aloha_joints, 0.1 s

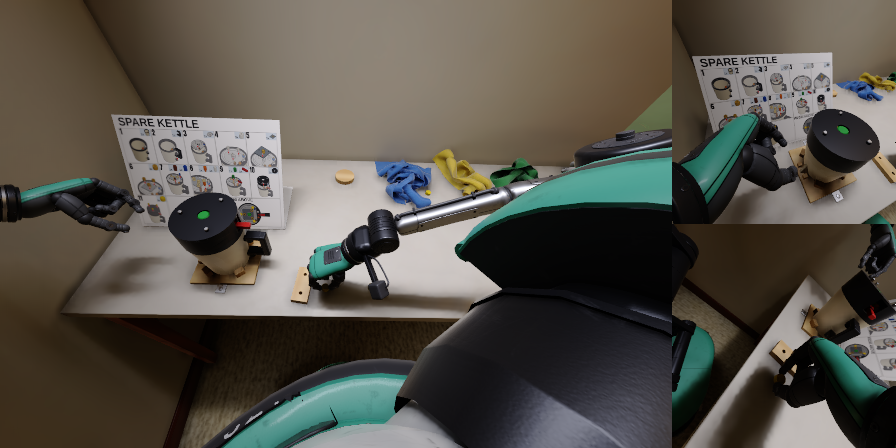R joints 54 78 -92 130 55 -29 -1, 299 -163 34, 0 0 -100, 49 87 0, 4, tips 15 34 125, 16 63 126, 6 44 68, -10 41 60, -21 40 54. L joints 75 43 -77 64 127 -59 -18, 573 140 191, -37 -53 -77, -82 57 -1, 20, tips 15 -22 125, 15 -71 125, 6 -43 74, -10 -40 66, -21 -39 60. Torso joints 315. Base. Head -32 48. Camera 91 -42 566, 52 -35 -78, -53 -85 3
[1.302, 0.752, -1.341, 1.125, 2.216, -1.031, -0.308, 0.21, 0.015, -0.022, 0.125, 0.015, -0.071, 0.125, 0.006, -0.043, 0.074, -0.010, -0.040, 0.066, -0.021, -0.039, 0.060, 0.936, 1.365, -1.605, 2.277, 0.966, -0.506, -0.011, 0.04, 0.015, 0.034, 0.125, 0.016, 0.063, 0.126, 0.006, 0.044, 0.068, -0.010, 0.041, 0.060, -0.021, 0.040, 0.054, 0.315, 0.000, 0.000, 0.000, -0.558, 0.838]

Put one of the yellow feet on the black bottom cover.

[1.300, 0.749, -1.341, 1.120, 2.217, -1.031, -0.312, 0.21, 0.015, -0.023, 0.125, 0.015, -0.071, 0.125, 0.006, -0.044, 0.074, -0.010, -0.040, 0.065, -0.022, -0.039, 0.060, 1.034, 1.333, -1.577, 2.306, 1.051, -0.605, 0.007, 0.00, 0.016, 0.039, 0.123, 0.016, 0.059, 0.124, 0.006, 0.044, 0.067, -0.010, 0.041, 0.059, -0.021, 0.040, 0.054, 0.316, 0.000, 0.000, 0.000, -0.558, 0.838]
